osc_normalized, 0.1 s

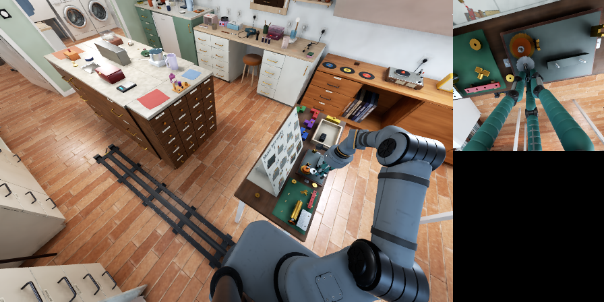R 609 0 61, 1 1 -100, 86 51 1, 14. Base. Camera -1 210 826, 47 32 -82, 57 -82 0

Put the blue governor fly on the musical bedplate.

[0.001, 0.001, 0.023, 0.000, 0.000, 0.000, 0.58, 0.000, 0.000, 0.000]
